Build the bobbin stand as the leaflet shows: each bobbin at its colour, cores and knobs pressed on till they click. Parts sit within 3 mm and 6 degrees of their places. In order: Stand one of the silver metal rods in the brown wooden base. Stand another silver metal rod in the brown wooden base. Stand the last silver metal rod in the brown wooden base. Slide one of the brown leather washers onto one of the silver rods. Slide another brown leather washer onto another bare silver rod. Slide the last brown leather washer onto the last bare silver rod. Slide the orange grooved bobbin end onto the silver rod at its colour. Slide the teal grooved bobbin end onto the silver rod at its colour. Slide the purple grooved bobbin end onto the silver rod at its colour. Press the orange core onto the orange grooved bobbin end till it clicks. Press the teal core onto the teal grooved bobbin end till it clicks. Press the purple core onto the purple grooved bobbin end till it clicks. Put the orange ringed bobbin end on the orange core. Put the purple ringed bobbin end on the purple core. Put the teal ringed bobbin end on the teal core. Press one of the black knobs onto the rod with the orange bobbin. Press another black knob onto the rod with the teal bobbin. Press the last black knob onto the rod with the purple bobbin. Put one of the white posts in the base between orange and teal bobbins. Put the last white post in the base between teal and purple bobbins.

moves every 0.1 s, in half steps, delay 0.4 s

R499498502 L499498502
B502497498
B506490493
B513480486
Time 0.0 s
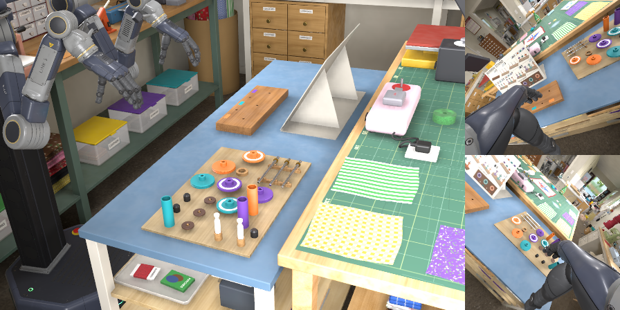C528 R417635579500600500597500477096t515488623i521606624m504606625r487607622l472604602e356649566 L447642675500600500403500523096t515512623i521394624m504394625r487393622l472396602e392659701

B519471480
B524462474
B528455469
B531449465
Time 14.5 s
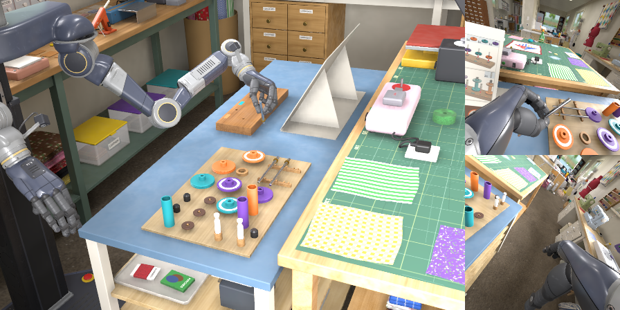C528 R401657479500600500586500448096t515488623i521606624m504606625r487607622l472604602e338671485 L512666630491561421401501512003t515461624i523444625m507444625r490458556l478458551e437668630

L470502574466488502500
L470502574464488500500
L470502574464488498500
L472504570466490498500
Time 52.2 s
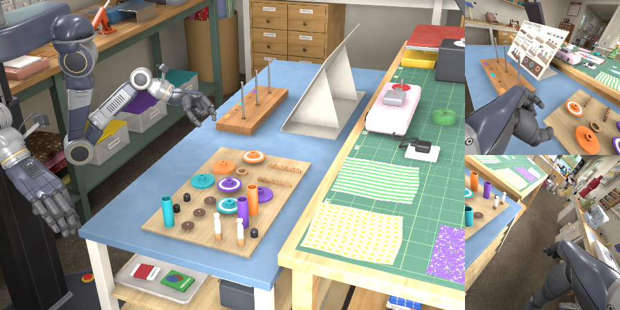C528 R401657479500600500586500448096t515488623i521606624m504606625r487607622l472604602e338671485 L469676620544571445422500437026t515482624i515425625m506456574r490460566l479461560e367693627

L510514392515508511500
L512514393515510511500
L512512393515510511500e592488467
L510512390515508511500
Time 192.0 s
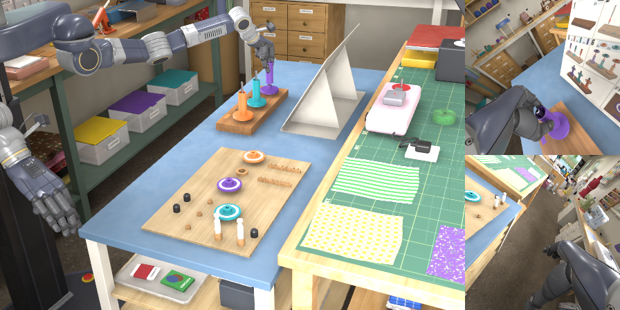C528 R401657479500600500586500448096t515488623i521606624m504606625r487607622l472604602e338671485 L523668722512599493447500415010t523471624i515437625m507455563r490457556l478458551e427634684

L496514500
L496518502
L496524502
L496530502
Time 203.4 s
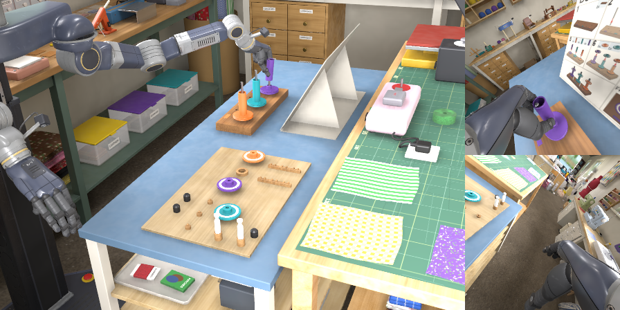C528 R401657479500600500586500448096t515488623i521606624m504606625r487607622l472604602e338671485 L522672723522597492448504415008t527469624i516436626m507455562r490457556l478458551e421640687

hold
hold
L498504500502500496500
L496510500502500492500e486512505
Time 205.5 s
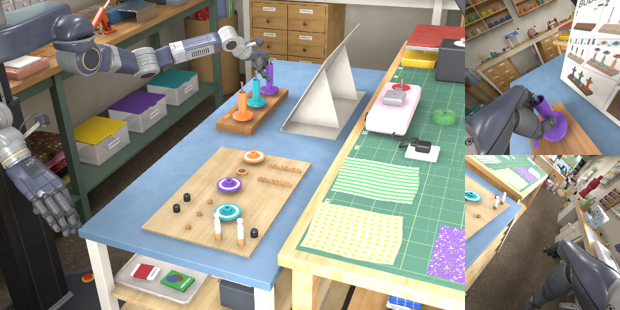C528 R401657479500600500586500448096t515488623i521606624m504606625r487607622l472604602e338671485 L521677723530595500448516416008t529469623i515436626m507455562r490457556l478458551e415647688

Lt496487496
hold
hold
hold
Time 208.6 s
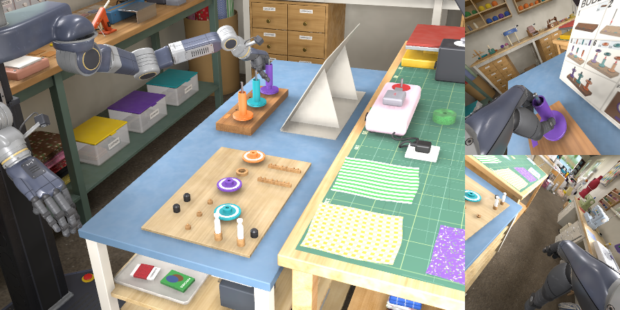C528 R401657479500600500586500448096t515488623i521606624m504606625r487607622l472604602e338671485 L522677723532595495449512415009t527469623i515435626m507455562r490457556l478458551e415647688

hold
hold
hold
L498504500t498483495i503521493
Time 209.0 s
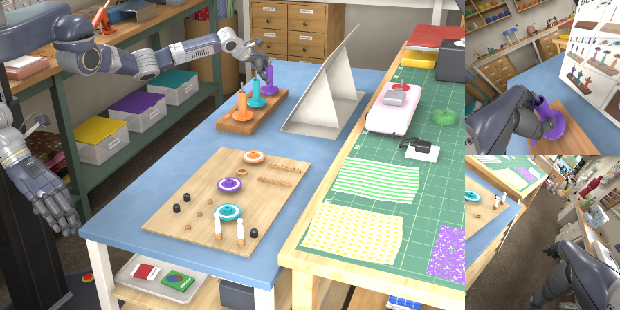C528 R401657479500600500586500448096t515488623i521606624m504606625r487607622l472604602e338671485 L522679722532595495449512415009t527469623i515435626m507455562r490457556l478458551e415648688

L498512500t499481494i504522492
L498516498
L498512498
L498510498
L498508498
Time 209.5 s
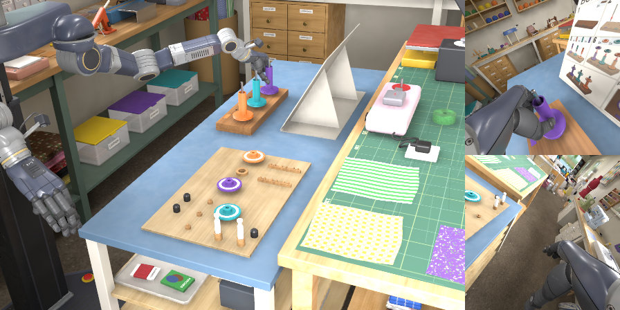C528 R401657479500600500586500448096t515488623i521606624m504606625r487607622l472604602e338671485 L522681723532595495449512415008t527469623i515436626m507455562r490457556l478458551e415649687

L498502498
L498496498
L498490500
L498484498e502486506
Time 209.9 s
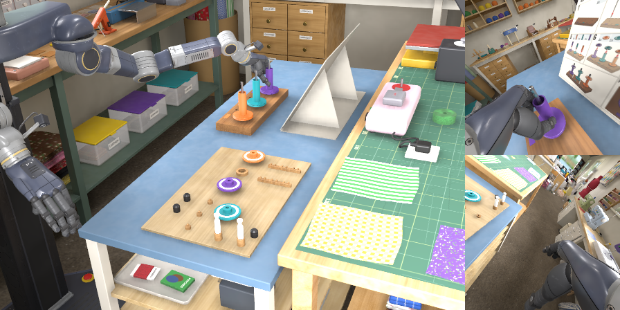C528 R401657479500600500586500448096t515488623i521606624m504606625r487607622l472604602e338671485 L522681723532595495449513415008t529468623i515436626m507455562r490457556l478458551e415649687

hold
L496492500
hold
hold
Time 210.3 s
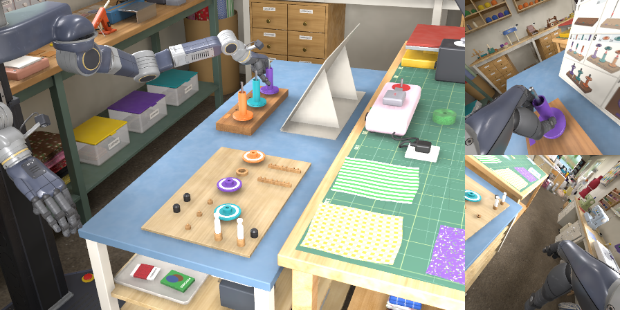C528 R401657479500600500586500448096t515488623i521606624m504606625r487607622l472604602e338671485 L522680722532595495449513415008t529469623i515436626m507455562r490457556l478458551e415648688

hold
L498502500
L496508500t497486496i502516495
Lt499495499i501505499
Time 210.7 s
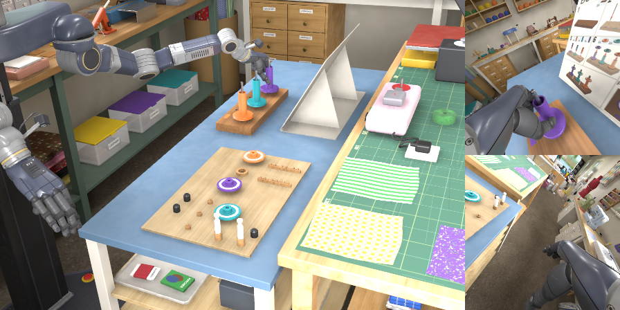C528 R401657479500600500586500448096t515488623i521606624m504606625r487607622l472604602e338671485 L522679722532595495449512415008t529469623i515436626m507455562r490457556l478458551e415648688

Lt500501500i500499500
L498498498t500502500i500498500
Lt500503500i500497500
Lt500504500i500496500
Lt493508501i500493500m500501505r500502503l501502502
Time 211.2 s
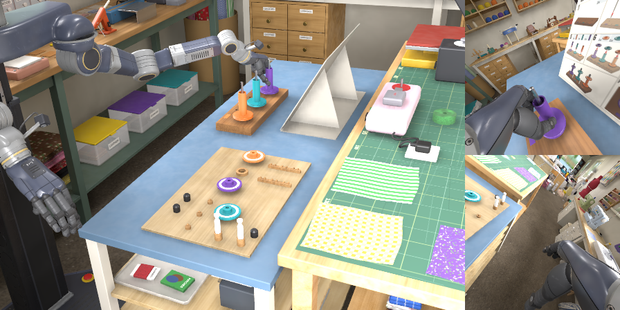C528 R401657479500600500586500448096t515488623i521606624m504606625r487607622l472604602e338671485 L522681723532595495449512415010t529470624i515435626m507455562r490457556l478458551e414648688

Lt490507501m500501506r501503504l501503503
Lt489505500m499500507r500502506l501502505
Lt493502500m499500506
Lt496501500m500500505r500500503
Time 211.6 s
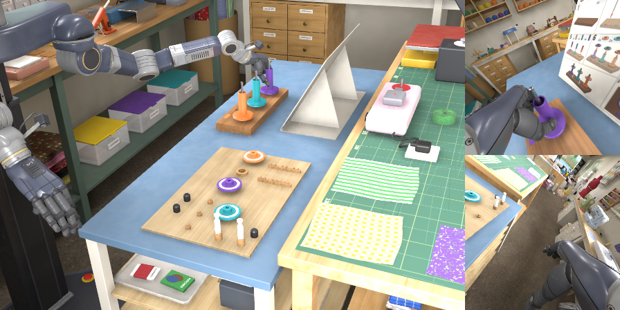C528 R401657479500600500586500448096t515488623i521606624m504606625r487607622l472604602e338671485 L522681722532595495449512415017t528475624i515430626m507456564r490458557l478459552e415648687

Lt498500500m500500502r500500502l500500502
Lm500500502r500500502
Lt499500500r500500502l500500502
L498492500r500500502
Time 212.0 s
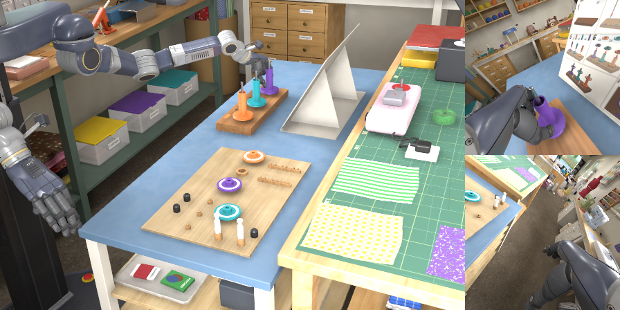C528 R401657479500600500586500448096t515488623i521606624m504606625r487607622l472604602e338671485 L522681722532595495449512415024t517480624i515426626m506456571r490460562l479461556e415648687

L498472500l500500501
L498446500
L496418500
L496398496
L495392484500502500500e511448513
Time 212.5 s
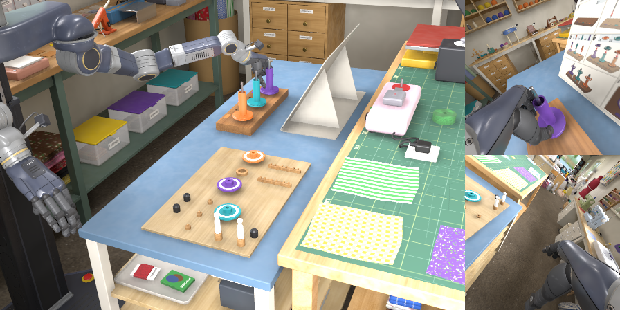C528 R401657479500600500586500448096t515488623i521606624m504606625r487607622l472604602e338671485 L522679722532595495449512415024t515480624i515426626m506456574r490460566l478461559e415648688

L494398466t500503500i500497500e509450511
L488422437498506502500t500512500i500489500e506468506
L485448411498510504500t500520500i500481500e502488502
L484480399498510504500t500518500i500483500e500506498
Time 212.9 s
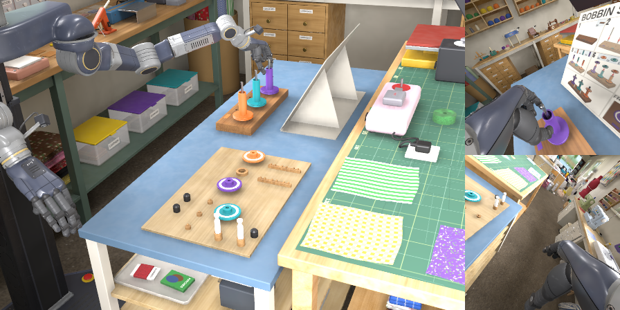C528 R401657479500600500586500448096t515488623i521606624m504606625r487607622l472604602e338671485 L522659721532595494448513415024t515480624i515426626m506456574r490460566l478461559e417639690

L482504393498510504500i500490499e500518494
L482518393498512504500e502522492
L482522393496512502500t500501500e507526488
L482524391496510504500e511526485
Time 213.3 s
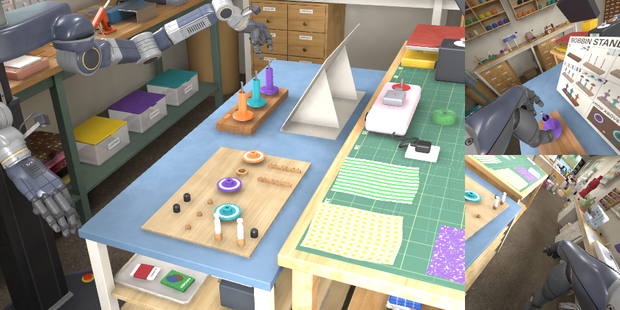C528 R401657479500600500586500448096t515488623i521606624m504606625r487607622l472604602e338671485 L519647707530595492444511418046t515495625i515411626m506456574r490460566l478461559e417635691

L484524391498510504500e515520483
L484528393498512504500e517518481
L482532395498512504500e519520479
L482532397498510504500e521520477
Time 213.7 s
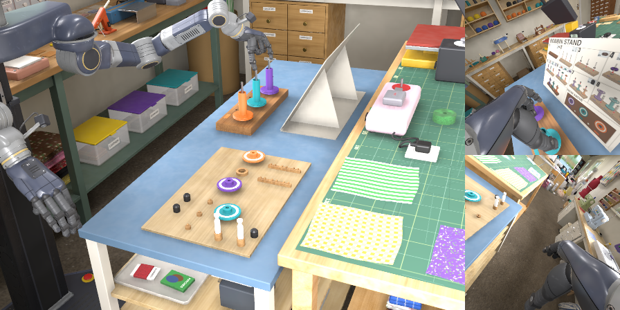C528 R401657479500600500586500448096t515488623i521606624m504606625r487607622l472604602e338671485 L516652680527595488437508423056t515502625i515405625m506456574r490460566l478461559e418641689

L484534397498510504500e526520471
L484536397498510504500e526520469
L484540399498510504500e526520467
L484540399498510502500e526520465
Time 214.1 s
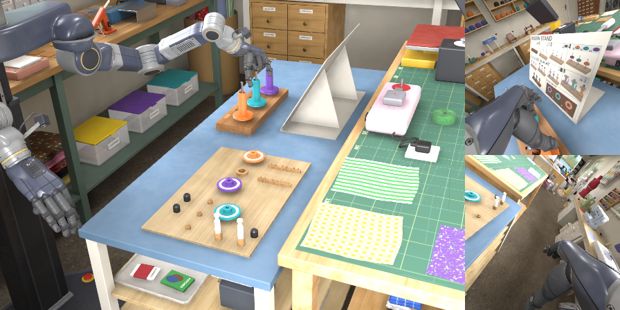C528 R401657479500600500586500448096t515488623i521606624m504606625r487607622l472604602e338671485 L512659657524596485431506428056t515502625i515405625m506456574r490460566l478461559e422645684

L484540401498510502500e526520461
L484542401498510504500e529518458
L484544401498510504500e529518454
L486544405500510502500e527516453
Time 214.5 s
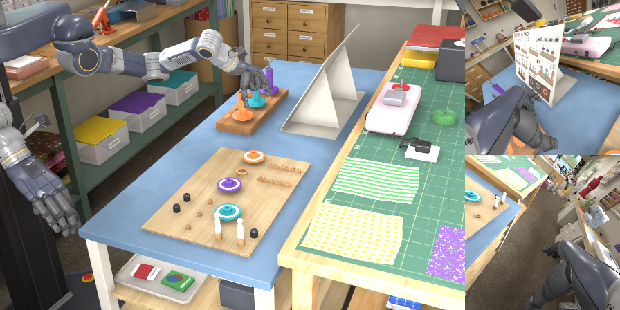C528 R401657479500600500586500448096t515488623i521606624m504606625r487607622l472604602e338671485 L510666637521596482426503433056t515502625i515405625m506456574r490460566l478461559e427650677

L487544413500510502500e525514455
L489544441498506502500
L494540472
L496524494
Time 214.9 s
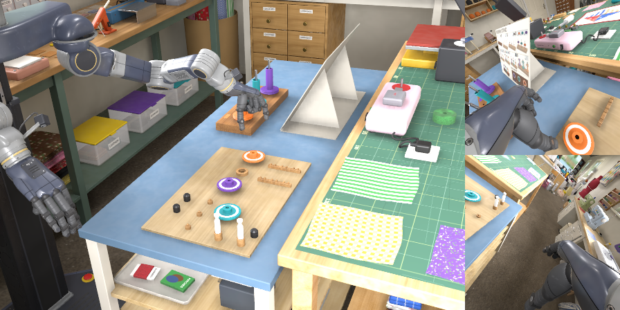C528 R401657479500600500586500448096t515488623i521606624m504606625r487607622l472604602e338671485 L507676615517596480421501438056t515502625i515405625m506456574r490460566l478461559e433653668

L498508500500502500500
hold
hold
hold
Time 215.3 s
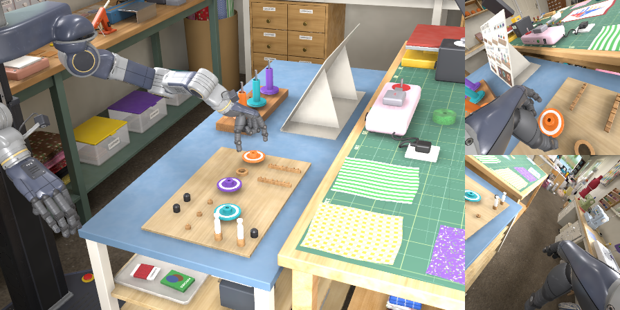C528 R401657479500600500586500448096t515488623i521606624m504606625r487607622l472604602e338671485 L505685604515597479419500441056t515502625i515405625m506456574r490460566l478461559e434657663

hold
L498498504
hold
L498498502
hold
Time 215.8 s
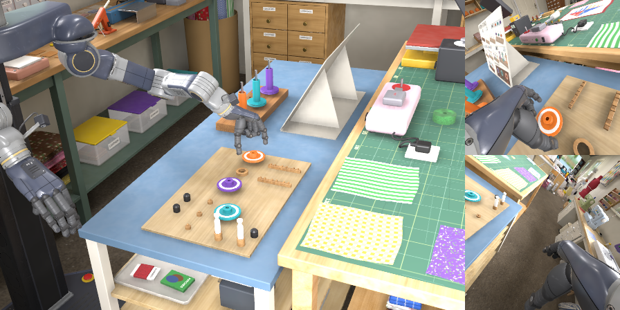C528 R401657479500600500586500448096t515488623i521606624m504606625r487607622l472604602e338671485 L505686604515597479419500442056t515502625i515405625m506456574r490460566l478461559e434657664

hold
L500516500
L500532500
L500536500
L500530500e494508498
L498516500e498502500
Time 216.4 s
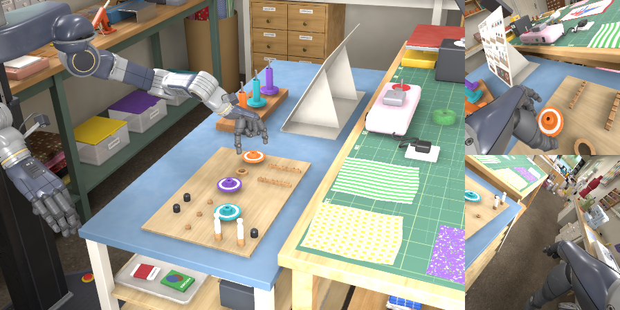C528 R401657479500600500586500448096t515488623i521606624m504606625r487607622l472604602e338671485 L505687605515597479419500442056t515502625i515405625m506456574r490460566l478461559e433658664

L496504500
hold
Lt500497500i500505500
Lt500496500i500506500
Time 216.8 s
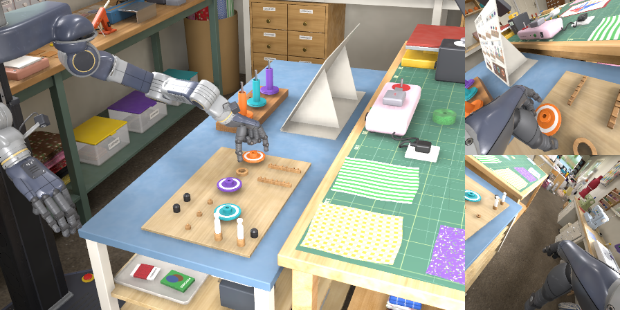C528 R401657479500600500586500448096t515488623i521606624m504606625r487607622l472604602e338671485 L506693605515597479419500442056t515502625i515405625m506456574r490460566l478461559e432660663

Lt500496500i500506500
Lt500496500i500506500
Lt500496500i500506500
Li500501500
